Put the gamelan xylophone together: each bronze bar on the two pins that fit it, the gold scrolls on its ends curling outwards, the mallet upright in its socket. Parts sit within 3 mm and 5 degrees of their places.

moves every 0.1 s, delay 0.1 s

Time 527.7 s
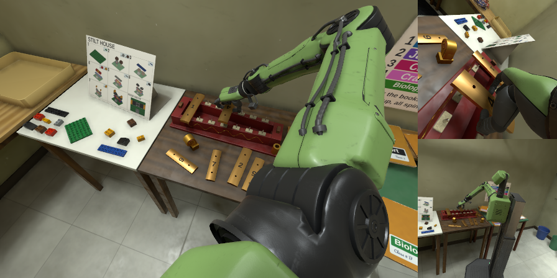C553 R517637398507597521406500534022t518522607i519571608m506545563r490543555e564537339 E454553

R499513500e499516500
R499511500e499514500
Re499507501
hold
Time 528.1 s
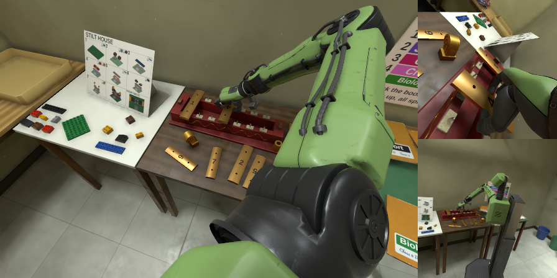C553 R517637398507597521406500534022t518522607i519571608m506545563r490543555e564537339 E454553

hold
Rt502521491
hold
hold
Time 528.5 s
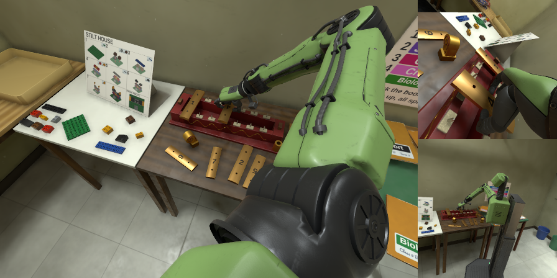C553 R517636398507597521406500534022t518522607i519571608m506545563r490543555e564537339 E454553

R499498500500500499500
R499498501
R499498501501499499500
hold
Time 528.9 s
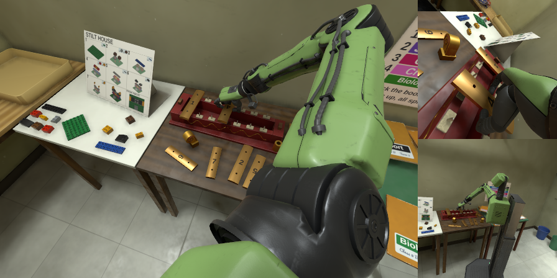C553 R517636399508597522406500534022t519522607i519571608m506545563r490543555e564537340 E454553

R499498500500500500500
hold
hold
hold
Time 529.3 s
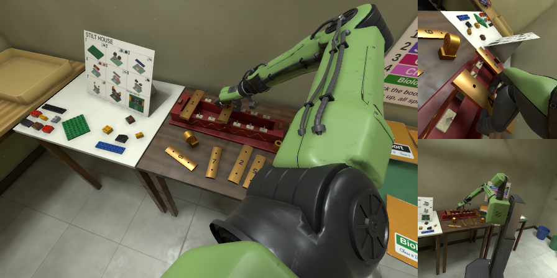C553 R517636399509597522406501534022t519522607i519571608m506545563r490543555e564537340 E454553

hold
R499501500e500505500
R499508500e500511500
R499514500e499517500
R499515500e499517500
